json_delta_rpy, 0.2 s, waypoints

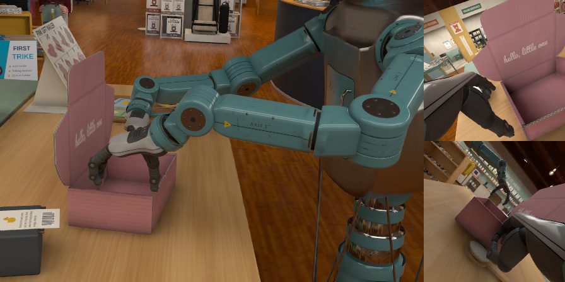R 626 -7 816, 10 42 -90, 18 89 43, 0, tips 17 39 106, 19 51 107, 7 43 68. L 636 316 902, 8 -36 -93, -98 13 -13, 86, tips 15 4 125, 21 -97 126, 4 -97 126. Base. Camera 614 1323 1310, -12 -94 -31, -99 11 6

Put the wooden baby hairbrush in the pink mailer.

{"right": {"position": {"x": 0.2, "y": 1.1, "z": -17.8}, "rotation": {"roll": -0.3, "pitch": -0.1, "yaw": 0.0}, "thumb": {"thumb_x": 0.1, "thumb_y": 1.3, "thumb_z": -1.0}, "index": {"index_x": 0.4, "index_y": -2.5, "index_z": -1.4}, "middle": {"middle_x": -0.1, "middle_y": -0.1, "middle_z": 0.4}}, "left": {"position": {"x": 19.7, "y": -1.9, "z": -25.5}, "rotation": {"roll": -3.0, "pitch": 6.6, "yaw": -2.4}, "thumb": {"thumb_x": 0.1, "thumb_y": -0.1, "thumb_z": 0.0}, "index": {"index_x": 0.0, "index_y": -0.2, "index_z": 0.0}, "middle": {"middle_x": 0.0, "middle_y": -0.2, "middle_z": 0.0}}}
